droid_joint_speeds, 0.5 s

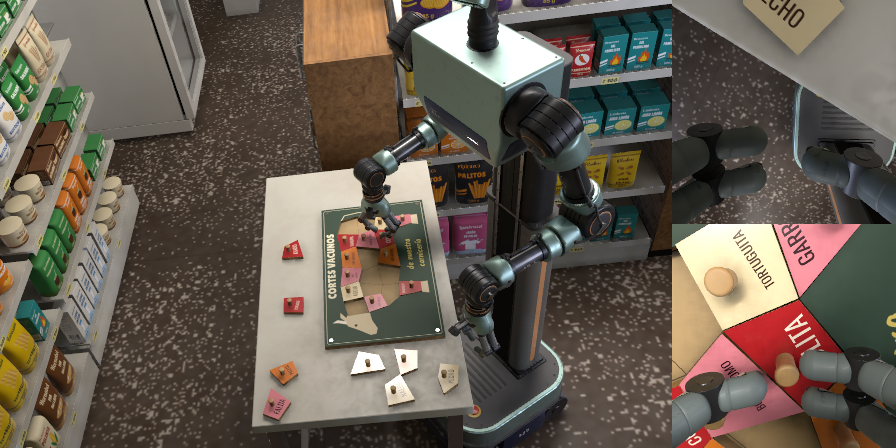R joints -33 3 114 5 -83 -120, 218 -238 859, -4 4 -100, -51 86 6, 17, tips 0 -18 129, 12 16 130, -12 17 130. L joints -27 5 116 4 -89 91, 264 257 891, 0 0 -100, -3 -100 0, 18, tips 0 18 129, 12 -17 131, -12 -17 131. Torso joints 908. Base. Camera 952 1037 2375, -30 -65 -70, -84 52 -12

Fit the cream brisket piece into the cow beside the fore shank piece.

[-0.05, 0.01, 0.25, 0.01, -0.20, 0.03, 0.86, 0.000, 0.000, 0.000, 0.000, 0.000, 0.000, 0.000, 0.000, 0.000, 0.54, -0.10, -0.50, -0.08, -0.04, -0.32, 0.86, 0.000, 0.000, 0.000, 0.000, 0.000, 0.000, 0.000, 0.000, 0.000, 0.000, 0.000, 0.000, 0.000]
